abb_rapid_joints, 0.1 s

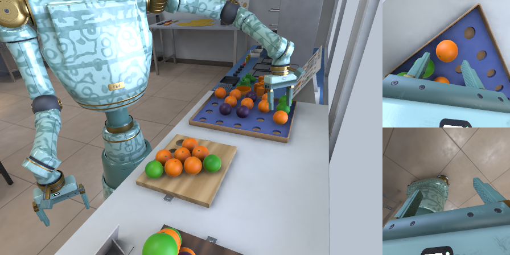R joints 5 -1 8 85 32 -105 25, 360 -282 767, 0 0 -100, 0 -100 0, 110. L joints 43 71 -60 74 102 -68 6, 439 543 934, 19 -4 -98, -22 -97 0, 68. Torso joints 451. Base. Camera 1024 -159 1385, -75 39 -53, 49 87 -6
T_ROB_R: MoveAbsJ [4.7,-0.7,8.3,85.1,32.2,-105.1,25.0], vmax, fine, tool0;
T_ROB_R: g_MoveTo 110.0;
T_ROB_L: MoveAbsJ [43.1,70.8,-59.7,74.4,101.6,-68.3,5.7], vmax, fine, tool0;
T_ROB_L: g_MoveTo 68.2;
Set_torso [450.6];
Set_base [0.0,0.0,0.0];

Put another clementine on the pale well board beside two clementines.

T_ROB_R: MoveAbsJ [4.7,-0.7,8.3,85.0,32.2,-105.1,25.0], vmax, fine, tool0;
T_ROB_L: MoveAbsJ [42.8,69.4,-59.8,72.6,100.9,-67.5,4.9], vmax, fine, tool0;
Set_base [0.1,-0.2,0.0];
